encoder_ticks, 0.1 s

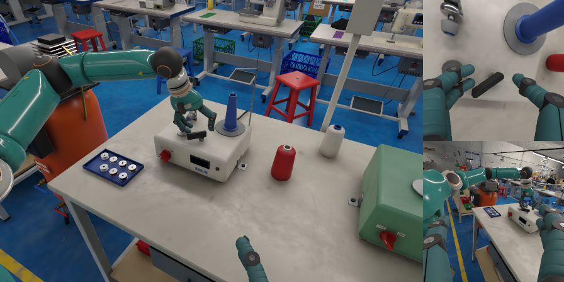R joints 67 29 11 114 116 -87 55, 398 -54 1125, -26 96 -7, 95 26 19, 126, tips 0 -75 146, 12 74 147, -12 74 147. L joints 74 98 -35 101 -94 83 -6, 543 457 967, 35 11 -93, 79 -56 23, 56, tips 0 37 145, 12 -36 146, -12 -36 146. Torso joints 387. Camera 378 -165 1419, 25 75 -62, 95 -30 2
2815,2377,2175,3349,3372,1053,2670,126,0,-75,146,12,74,147,-12,74,147,2888,3168,1652,3201,980,2993,1978,56,0,37,145,12,-36,146,-12,-36,146,387

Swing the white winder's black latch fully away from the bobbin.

2815,2377,2175,3349,3372,1053,2670,126,0,-75,146,12,74,147,-12,74,147,2892,3155,1651,3221,966,2998,2005,56,0,38,145,12,-36,146,-12,-36,146,387
